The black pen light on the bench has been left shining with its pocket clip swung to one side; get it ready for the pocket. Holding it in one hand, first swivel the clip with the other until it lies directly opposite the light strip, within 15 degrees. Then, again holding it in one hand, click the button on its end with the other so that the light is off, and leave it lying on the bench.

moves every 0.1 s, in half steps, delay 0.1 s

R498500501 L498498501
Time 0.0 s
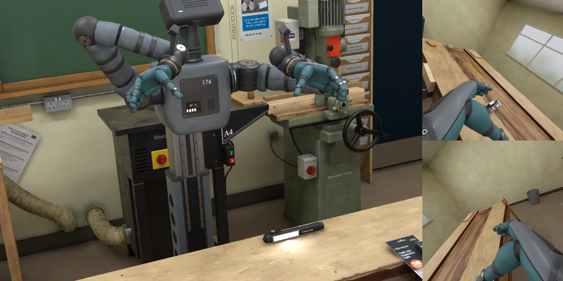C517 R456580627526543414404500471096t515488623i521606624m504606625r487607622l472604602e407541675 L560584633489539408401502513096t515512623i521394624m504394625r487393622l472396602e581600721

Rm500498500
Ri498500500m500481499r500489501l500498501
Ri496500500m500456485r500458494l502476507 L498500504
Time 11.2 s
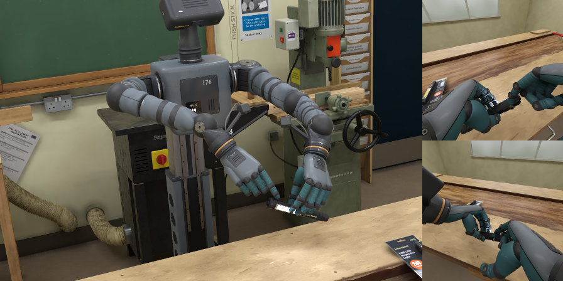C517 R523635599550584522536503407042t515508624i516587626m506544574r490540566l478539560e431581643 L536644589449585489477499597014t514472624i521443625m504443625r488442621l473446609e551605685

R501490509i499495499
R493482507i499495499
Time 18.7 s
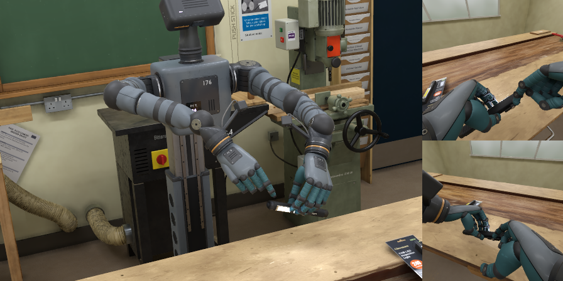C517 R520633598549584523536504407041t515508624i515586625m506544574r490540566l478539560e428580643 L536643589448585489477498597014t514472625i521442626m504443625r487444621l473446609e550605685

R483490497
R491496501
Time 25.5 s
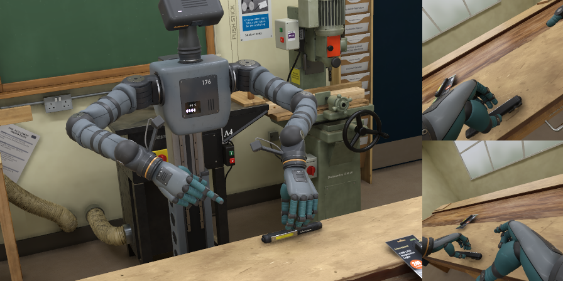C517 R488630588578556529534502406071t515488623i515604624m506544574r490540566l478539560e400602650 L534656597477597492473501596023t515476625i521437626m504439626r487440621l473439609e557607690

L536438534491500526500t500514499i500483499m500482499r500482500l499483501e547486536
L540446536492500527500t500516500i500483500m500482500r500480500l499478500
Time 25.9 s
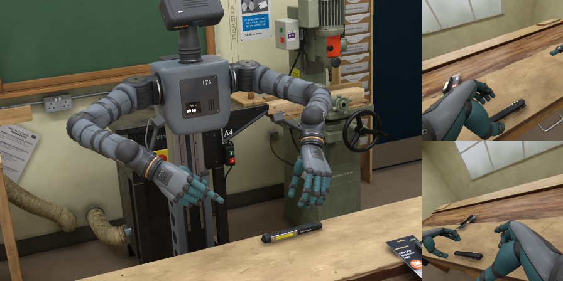C517 R488630588578556529534502406071t515488623i515604624m506544574r490540566l478539560e400602650 L541643604458590486472502596062t515493624i521416626m504416625r487417622l472414610e568605699

L528472527493500522500t500516498i500484499m500483500r500482500l500488495
L521482520494500516500i500488498m500486500r500488499l500490495
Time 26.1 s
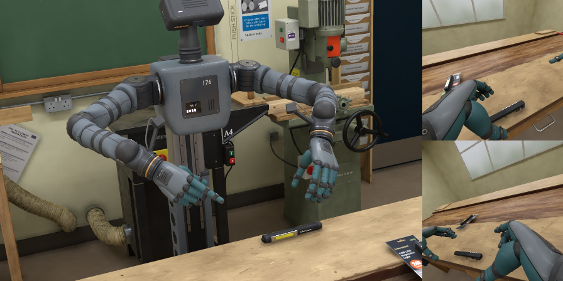C517 R488630588578556529534502406071t515488623i515604624m506544574r490540566l478539560e400602650 L545639607450585484472501596085t515505624i521404626m504404625r487405622l472404606e571605704

L512488514498500511500t500505499i500493499m500492500r500492500l499494497
L504494509499500506500
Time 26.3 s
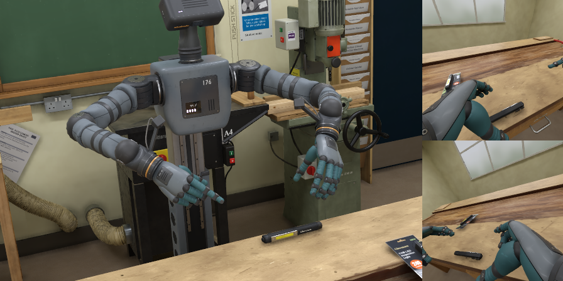C517 R488630588578556529534502406071t515488623i515604624m506544574r490540566l478539560e400602650 L547637608445582483472502596096t515511623i521396624m504395625r487397622l472398603e573606707

hold
Lr500499500
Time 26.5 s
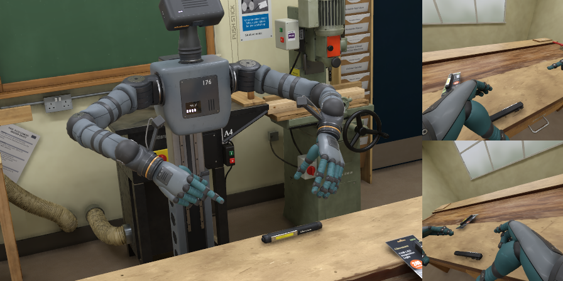C517 R488630588578556529534502406071t515488623i515604624m506544574r490540566l478539560e400602650 L547637609444581482472502596096t515512623i521394624m504394625r487394622l472396603e574607708

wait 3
L498500501
hold
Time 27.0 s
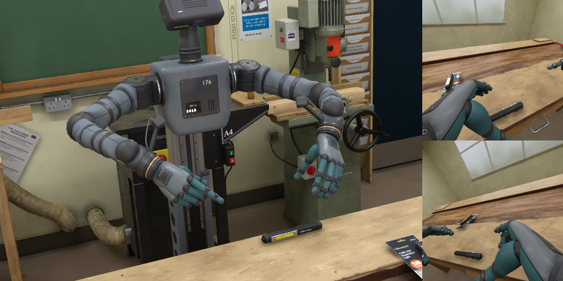C517 R488630588578556529534502406071t515488623i515604624m506544574r490540566l478539560e400602650 L547637609444581482472501596096t515512623i521394624m504394625r487393622l472396603e574607708

hold
hold
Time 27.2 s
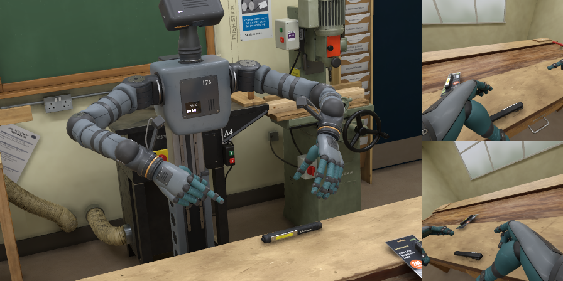C517 R488630588578556529534502406071t515488623i515604624m506544574r490540566l478539560e400602650 L547637608444581482472502596096t515512623i521394624m504394625r487393622l472396603e574607708

hold
hold
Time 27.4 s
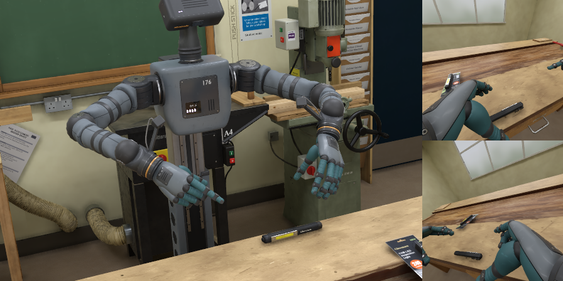C517 R488630588578556529534502406071t515488623i515604624m506544574r490540566l478539560e400602650 L547637608444581482472502596096t515512623i521394624m504394625r487393622l472396603e574607708

hold
hold
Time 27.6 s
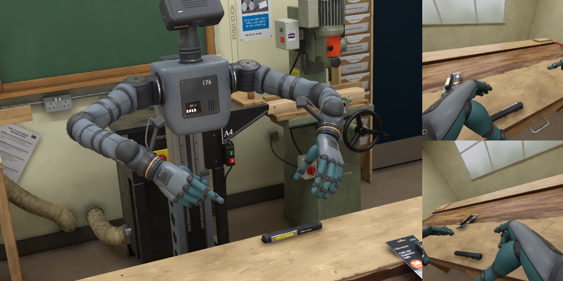C517 R488630588578556529534502406071t515488623i515604624m506544574r490540566l478539560e400602650 L547637608444581482472502596096t515512623i521394624m504394625r487393622l472396603e574607708

hold
hold
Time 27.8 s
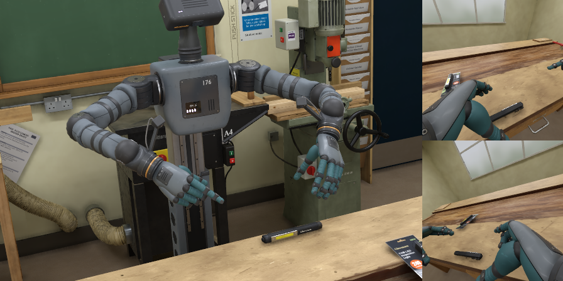C517 R488630588578556529534502406071t515488623i515604624m506544574r490540566l478539560e400602650 L547637608444581482472502596096t515512623i521394624m504394625r487393622l472396603e574607708

hold
hold
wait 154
done
